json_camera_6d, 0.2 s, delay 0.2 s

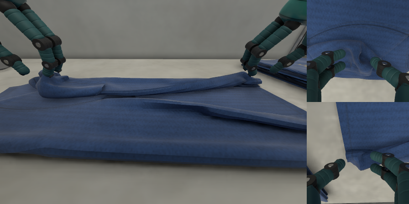R 260 -82 256, 1 63 78, -100 0 1, 42, tips 0 -30 146, 12 29 147, -12 29 147. L -230 -69 214, 1 78 63, -100 0 1, 41, tips 0 30 146, 12 -28 147, -12 -29 147. Base. Head 0 32. Camera 930, 0 -85 -53
{"right": {"position": [0.260, -0.082, 0.256], "rotation": [-0.002, 0.779, -0.627, -1.000, 0.004, 0.007], "gripper": 0.042, "thumb": [0.000, -0.030, 0.146], "index": [0.012, 0.029, 0.147], "middle": [-0.012, 0.029, 0.147]}, "left": {"position": [-0.230, -0.069, 0.214], "rotation": [-0.009, 0.626, -0.780, -1.000, 0.005, 0.015], "gripper": 0.041, "thumb": [0.000, 0.030, 0.146], "index": [0.012, -0.028, 0.147], "middle": [-0.012, -0.029, 0.147]}, "base": [0.000, 0.000, 0.000], "head": [-0.001, 0.560]}

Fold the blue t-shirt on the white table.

{"right": {"position": [0.257, -0.109, 0.218], "rotation": [-0.006, 0.677, -0.736, -1.000, 0.002, 0.011], "gripper": 0.045, "thumb": [0.000, -0.031, 0.146], "index": [0.012, 0.030, 0.147], "middle": [-0.012, 0.030, 0.147]}, "left": {"position": [-0.228, -0.098, 0.187], "rotation": [-0.009, 0.582, -0.813, -1.000, 0.005, 0.015], "gripper": 0.044, "thumb": [0.000, 0.031, 0.146], "index": [0.012, -0.030, 0.147], "middle": [-0.012, -0.030, 0.147]}, "base": [0.000, 0.000, 0.000], "head": [-0.001, 0.560]}
